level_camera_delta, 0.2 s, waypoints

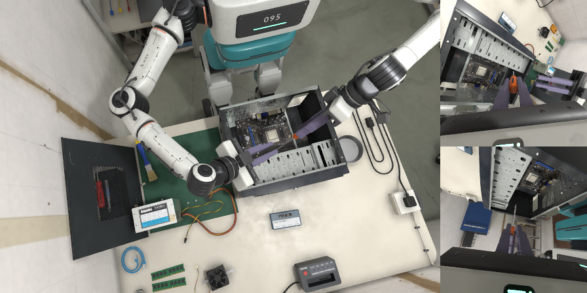R 141 740 161, 74 55 40, -47 -1 88, 16. L 240 736 217, -46 85 -26, -53 -50 -69, 20. Base. Camera 1802, -1 97 22, 100 1 0

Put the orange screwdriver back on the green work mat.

R531518516500498498500 L500500500500500500480 B500500500
